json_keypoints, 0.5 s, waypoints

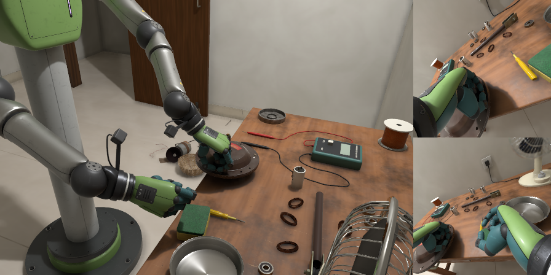R 732 -153 821, 8 86 -50, 100 -7 3, 5, tips 18 33 107, 18 61 108, 6 44 74, -10 40 66, -22 39 59. L 719 16 765, 9 3 -100, -95 -29 -10, 0, tips 18 -35 106, 19 -55 108, 6 -44 70, -10 -41 62, -21 -40 56. Camera 1103 -649 1318, -47 73 -50, 84 54 1
{"right": {"points": [722.3, -255.8, 881.4, 719.2, -151.7, 820.4, 743.8, -153.5, 821.1], "thumb": [17.6, 32.7, 106.8], "index": [17.9, 61.0, 107.9], "middle": [6.4, 43.6, 74.0], "ring": [-10.2, 40.5, 65.5], "little": [-21.8, 39.1, 59.3]}, "left": {"points": [707.8, 12.5, 884.2, 709.5, 13.2, 763.8, 728.6, 19.0, 765.8], "thumb": [17.6, -35.4, 105.6], "index": [18.7, -54.6, 108.2], "middle": [6.0, -43.8, 69.6], "ring": [-9.6, -41.1, 62.5], "little": [-21.3, -39.5, 56.4]}}

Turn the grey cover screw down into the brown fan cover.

{"right": {"points": [722.3, -255.9, 881.9, 719.1, -152.0, 820.8, 743.8, -153.7, 821.6], "thumb": [17.7, 31.8, 106.8], "index": [18.0, 61.4, 107.8], "middle": [6.3, 43.6, 73.7], "ring": [-10.2, 40.5, 65.7], "little": [-21.6, 39.0, 59.2]}, "left": {"points": [708.6, 18.0, 884.2, 710.2, 18.2, 763.8, 729.0, 11.8, 765.7], "thumb": [17.6, -36.4, 105.5], "index": [18.7, -52.6, 107.1], "middle": [5.9, -43.8, 69.4], "ring": [-9.7, -41.3, 62.4], "little": [-21.1, -39.5, 56.2]}}
